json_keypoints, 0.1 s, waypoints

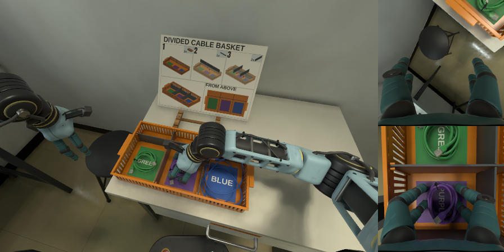R 367 37 794, 10 40 -91, 97 -24 0, 50, tips 19 -33 131, 19 33 131, -19 33 131, -19 -33 131. L 420 341 911, 30 9 -95, -88 -35 -31, 112, tips 19 66 131, 19 -66 131, -19 -67 131, -19 66 131. Base. Head 0 52. Camera 128 1 1325, 62 0 -79, 0 -100 0
{"right": {"points": [354.6, -11.4, 903.4, 332.7, 45.6, 794.3, 400.8, 28.5, 794.2], "thumb": [18.5, -33.5, 131.3], "index": [18.6, 32.9, 131.2], "middle": [-18.6, 33.1, 131.1], "ring": [-18.6, -33.2, 130.9]}, "left": {"points": [383.6, 330.2, 1025.2, 361.6, 317.9, 890.7, 477.9, 364.1, 932.0], "thumb": [18.5, 66.3, 131.3], "index": [18.6, -66.3, 131.0], "middle": [-18.6, -66.5, 131.1], "ring": [-18.6, 66.2, 131.2]}, "base": [0.0, 0.0, 0.000], "head": [-0.001, 0.902]}

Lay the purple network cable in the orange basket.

{"right": {"points": [354.7, -11.1, 904.2, 312.2, 51.0, 795.1, 421.3, 23.6, 795.0], "thumb": [18.5, -56.5, 131.3], "index": [18.6, 55.9, 131.2], "middle": [-18.6, 57.1, 131.2], "ring": [-18.6, -55.2, 131.9]}, "left": {"points": [383.8, 329.8, 1025.3, 361.8, 317.7, 890.7, 478.0, 363.8, 932.0], "index": [18.6, -66.2, 131.0], "middle": [-18.6, -66.4, 131.2], "ring": [-18.6, 66.1, 131.2]}, "head": [-0.002, 0.903]}
